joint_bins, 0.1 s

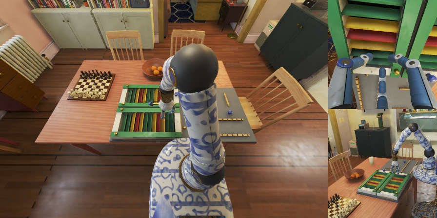R joints -35 25 -16 125 13 32 35, 404 137 117, 0 1 -100, 90 -43 0, 39, tips 0 -33 147, 21 12 147, -21 12 147. Torso joints 523. Base. Head 0 57. Camera 10 151 783, 54 0 -84, 0 -100 0

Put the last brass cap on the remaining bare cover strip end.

138 129 126 126 130 129 121 47 128 131 128 127 128 128 128 128 128 128 128 128 128 128 128
